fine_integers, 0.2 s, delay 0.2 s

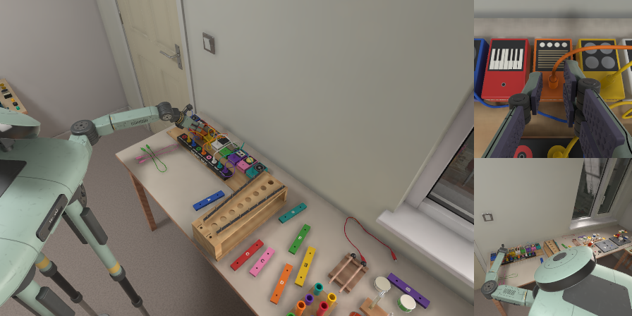R 878 -347 95, 49 -48 -73, -70 -72 0, 22. Base. Camera -392 -653 1108, 71 5 -70, 7 -100 -1
87811,-34672,9450,24861,-10134,9913,2232,0,0,0

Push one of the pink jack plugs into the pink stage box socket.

82978,-28294,15726,25893,-11113,7595,2232,-9,-15,-1
